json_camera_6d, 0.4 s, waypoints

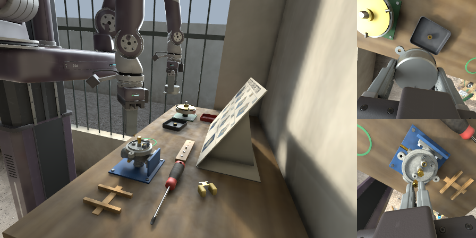R -136 29 517, -8 94 32, 48 32 -82, 8. L -31 -149 882, -8 94 32, -13 31 -94, 70. Base. Camera 325, 9 -94 -32
{"right": {"position": [-0.136, 0.029, 0.517], "rotation": [0.872, -0.085, 0.482, 0.483, 0.319, -0.816], "gripper": 0.008}, "left": {"position": [-0.031, -0.149, 0.882], "rotation": [0.988, 0.121, -0.101, -0.134, 0.307, -0.942], "gripper": 0.070}, "base": [0.000, 0.000, 0.000]}

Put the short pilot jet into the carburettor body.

{"right": {"position": [-0.136, 0.032, 0.515], "rotation": [0.872, -0.085, 0.482, 0.482, 0.317, -0.817], "gripper": 0.000}, "left": {"position": [-0.032, -0.150, 0.883], "rotation": [0.988, 0.121, -0.101, -0.134, 0.307, -0.942], "gripper": 0.060}, "base": [0.001, 0.000, 0.000]}
